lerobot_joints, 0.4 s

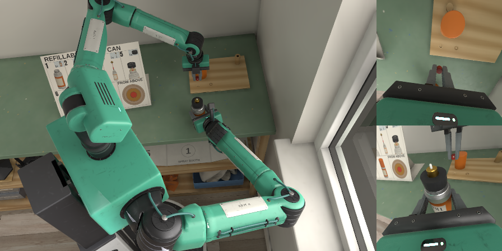R joints 68 18 -102 104 -145 15 -148, 468 192 92, 11 90 -42, 99 -13 -1, 57. L joints 105 56 -123 107 -88 68 -73, 553 327 119, 1 0 -100, 85 -53 1, 15. Torso joints 713. Base. Camera 68 -533 1327, 22 48 -85, 84 -54 -8
{"right_j1.pos": 68.5, "right_j2.pos": 18.2, "right_j3.pos": -101.9, "right_j4.pos": 104.2, "right_j5.pos": -144.5, "right_j6.pos": 15.1, "right_j7.pos": -147.6, "right_grip.pos": 51, "left_j1.pos": 105.0, "left_j2.pos": 55.6, "left_j3.pos": -122.5, "left_j4.pos": 107.1, "left_j5.pos": -88.2, "left_j6.pos": 68.0, "left_j7.pos": -73.1, "left_grip.pos": 13, "t1.pos": 713.5, "forward.pos": 0.0, "left.pos": 0.0, "turn_left.pos": 0.0}

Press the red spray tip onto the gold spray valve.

{"right_j1.pos": 68.4, "right_j2.pos": 18.3, "right_j3.pos": -101.8, "right_j4.pos": 104.3, "right_j5.pos": -144.6, "right_j6.pos": 15.1, "right_j7.pos": -147.6, "right_grip.pos": 43, "left_j1.pos": 107.0, "left_j2.pos": 54.8, "left_j3.pos": -120.1, "left_j4.pos": 112.1, "left_j5.pos": -87.1, "left_j6.pos": 71.6, "left_j7.pos": -84.3, "left_grip.pos": 0, "t1.pos": 714.2, "forward.pos": 0.0, "left.pos": 0.0, "turn_left.pos": 0.0}
